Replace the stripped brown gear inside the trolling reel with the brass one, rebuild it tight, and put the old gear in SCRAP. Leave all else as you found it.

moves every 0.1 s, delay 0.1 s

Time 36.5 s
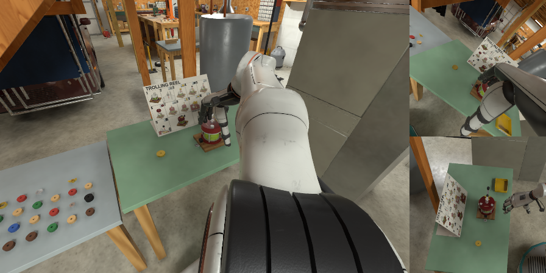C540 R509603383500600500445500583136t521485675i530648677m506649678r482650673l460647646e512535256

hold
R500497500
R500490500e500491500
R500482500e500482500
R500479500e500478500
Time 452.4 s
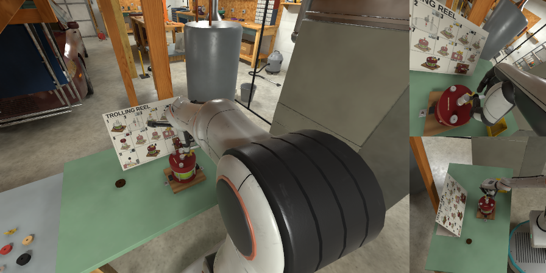C540 R482635393501600500507500600005t525548655i525586657m509562605r486557593l470556585e517534268

Rt500503500i501495500
Rt500498500i500495500
R500500500i500495500
R500500500500503501500t500500499i500499499
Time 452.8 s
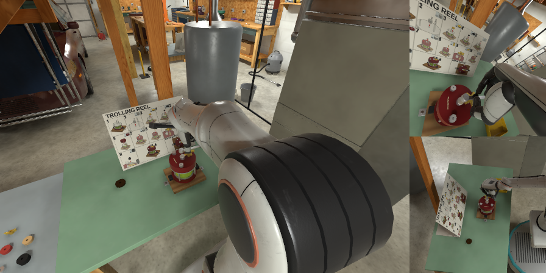C540 R482635393500600502506498600001t525549655i526580657m509562605r486557593l470556585e517534267

R500501499499512501500t500505498i500497498m500500499r500500499l500500499
R500500499498524500500t501508497i501494496m500500495r500500496l500500496
R501500499498534500500t501509497i501492496l501500496
R501500499498540500500m500500495r500500496l501501496
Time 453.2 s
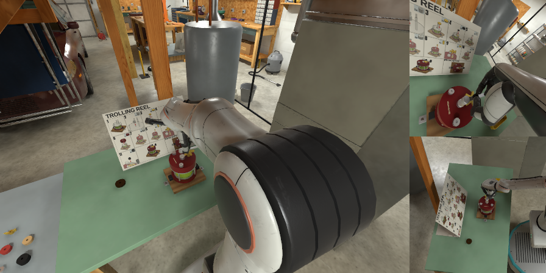C540 R482635393499600500531501595000t524550655i526580657m509562602r486557591l470556582e516534269

R500500499498544500500m500500496r500500496l501501496
R500500499498548500500t501509496m500500496r500500496
R500500499499550500500m500500496r499501496l500501497
R499500499499553499500m500500496r499501496l500501497
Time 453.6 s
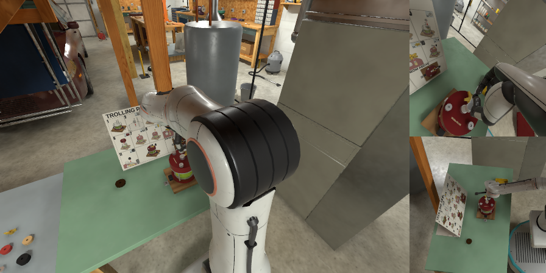C540 R482635392497600500584503553000t524549655i526580657m509562596r486557586l470557577e509535283

R499500499499554498500m500500496r500501496l500501497
R498500500498553497500t502510495m500500496r500501497l500501497
R498500500498556497500
R499500501498555498500m500502498r499502498l500501498
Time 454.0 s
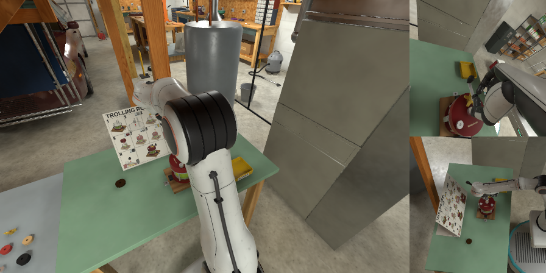C540 R482635391500600501597500474000t523550655i526580657m509562591r486558581l469558573e498542304

R499501502497556499500
R499501502497556500500
R500500502498553500500
R501500502499550501500
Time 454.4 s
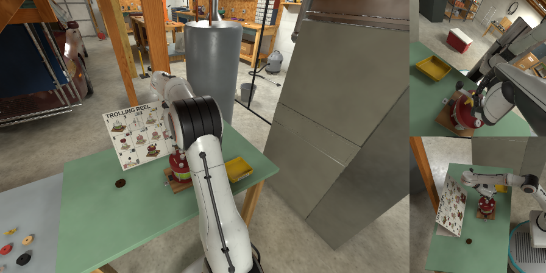C540 R481635391503600498544497410001t523550655i526580657m509564590r486560580l469559572e495553323

R501500501499544501500
R502500501499538501500
R502500501500530502500
R502500500501516502500
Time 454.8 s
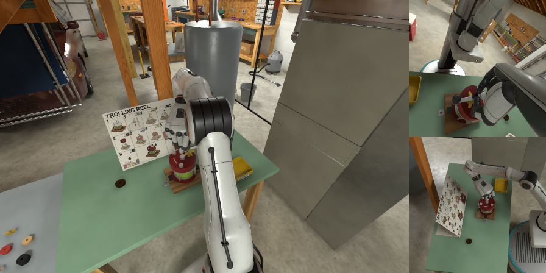C540 R481636392501600495482495402001t523550655i526581657m509564590r486560580l469559572e502556329

hold
hold
R501500499500500501500t503508496m500500499r500501499
R502499499t502504498i501496498r500501500
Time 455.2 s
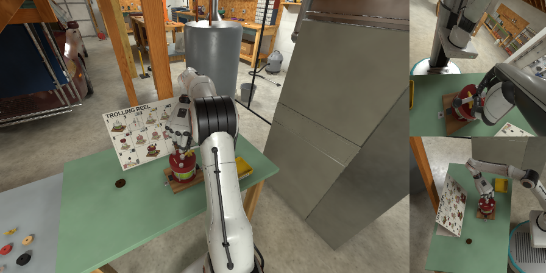C540 R481636392500600496474496404001t523550655i526581657m509564590r486560580l469559572e504555328

R502498499500498500500t499500500i500501500m500500501r500499500
R502496499501488500500t500499500m500500501r500499500
R501494498501476501500t500498500i500502500
R500492498500467500500t500497500i499503500m500500501r500500501l500500501
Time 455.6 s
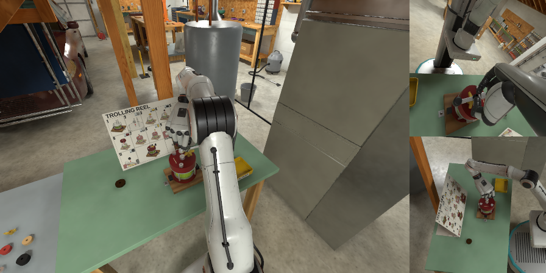C540 R481635392500600496487496401002t523550655i526582657m509564590r486559580l469559572e503555328

R500492498500462499500t501497500i499505500m500498507r500500505l500499502
R499495498501455499500m500499508r500499505l501497507
R501498497501449500500m500500509r500498509l502496506
R502498497501444500500m500500503l501498507
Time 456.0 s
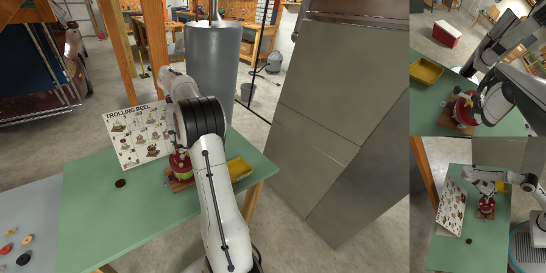C540 R481632392501600498548498412007t524546655i525587657m509562597r486559585l469557577e497554325

R502498498502445500500m500500503r500499506l501500505
R502498498502445501500m500500503l500501504
R502498499501446502500r500500503l500500503
R502498500501446502500m499500503
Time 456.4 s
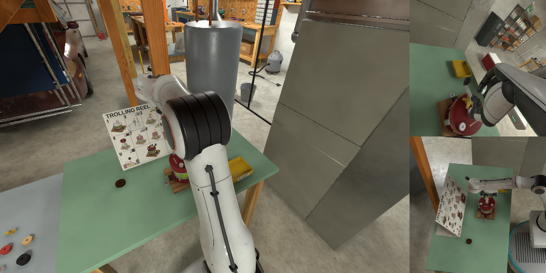C540 R482632392499600500597501478007t524546655i525587657m509562602r486557592l470556583e496544308

R502499500501447502500m499500503
R502498500501448501500
R501498500501448500500
R500500500502449500500m500500501
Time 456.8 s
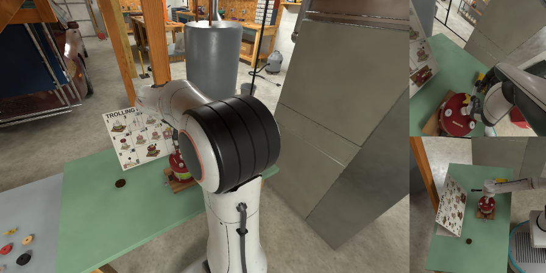C540 R482632392498600497583503555007t524546655i525588657m508562605r486557594l469555585e506536288

R500504500503451500500
R500506500504453501500
R500506500504461501500
R500504500504470501500t501503500i501496499
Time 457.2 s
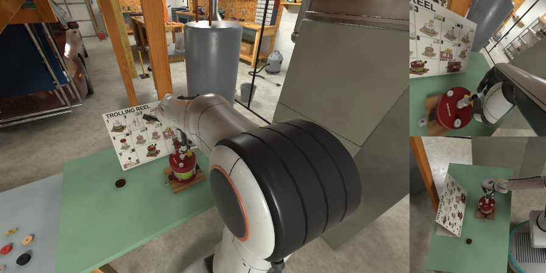C540 R482634393501600498525501597007t524546655i525588657m509562605r486557594l469555585e515534272

R500502500503485501500t501505500i501494499
hold
Rt500503500i500495500
R501499500500500501500t500498500i500495501
